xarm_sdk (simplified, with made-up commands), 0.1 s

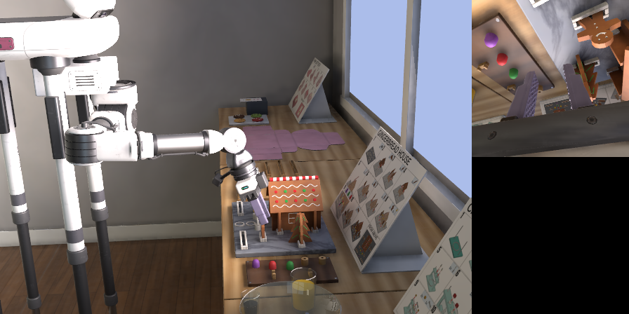R 660 -289 910, 36 -9 -93, 18 98 -2, 34. Base. Camera 589 -1731 1529, 0 95 -30, 100 -1 -4
arm.set_servo_cartesian([659.9, -288.6, 909.8, -178.6, 21.6, 170.2])
arm.set_gripper_position(261)
base.move(0.0, 0.0, 0.0)

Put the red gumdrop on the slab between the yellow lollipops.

arm.set_servo_cartesian([665.0, -340.2, 896.2, -178.7, 26.1, 165.8])
base.move(0.0, 0.1, 0.0)
